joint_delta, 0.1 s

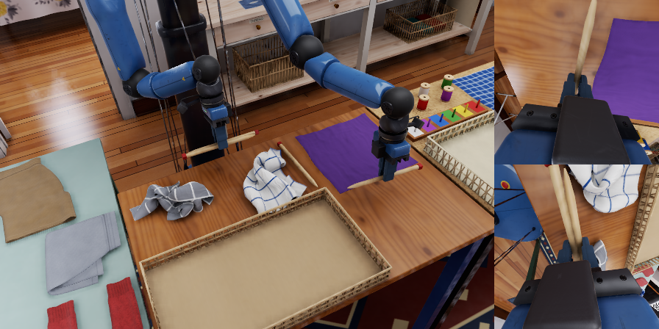R joints -41 -1 120 -10 -108 -59, 370 -1 117, 26 0 -97, 96 11 25, 23. L joints 19 37 58 2 -90 -108, 629 397 82, 11 0 -99, -99 -1 -11, 11. Torso joints 705. Base. Camera 1244 -134 872, -70 16 -70, 30 95 -7

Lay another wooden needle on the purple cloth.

R501501499500500499495 L518441594493446497497 B500500500
